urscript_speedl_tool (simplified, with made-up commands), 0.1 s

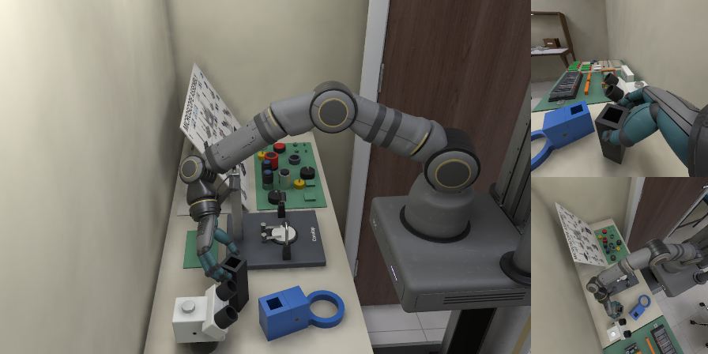R -81 673 658, 62 71 -34, -48 1 -88, 34, tips 13 14 104, 20 61 105, 6 61 105. Base. Camera 1597, -1 57 82, 100 2 0

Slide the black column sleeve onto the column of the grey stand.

speedl(in_tool([0.000, 0.000, 0.000, 0.00, 0.00, 0.00]), a=5)
rq_move(194)
set_thumb([0.000, 0.000, 0.000])
set_index([0.000, 0.000, 0.000])
set_middle([0.000, 0.000, 0.000])
set_base([0.000, 0.000, 0.00])
